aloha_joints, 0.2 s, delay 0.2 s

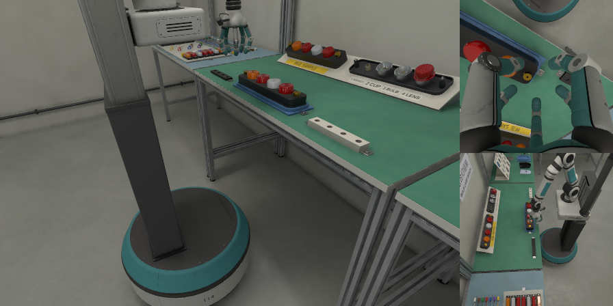R joints -26 17 139 -1 24 -42, 367 153 958, 0 -1 -100, 36 93 -1, 69, tips 0 -43 146, 40 -13 147, 25 35 146, -25 35 146, -41 -13 146. Torso joints 771. Base. Camera -92 -882 1167, 31 79 -53, 92 -40 -6
[-0.462, 0.299, 2.422, -0.010, 0.423, -0.734, 0.44, 0.000, -0.043, 0.146, 0.040, -0.013, 0.147, 0.025, 0.035, 0.146, -0.025, 0.035, 0.146, -0.041, -0.013, 0.146, 0.771, 0.000, 0.000, 0.000]

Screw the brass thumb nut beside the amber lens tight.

done
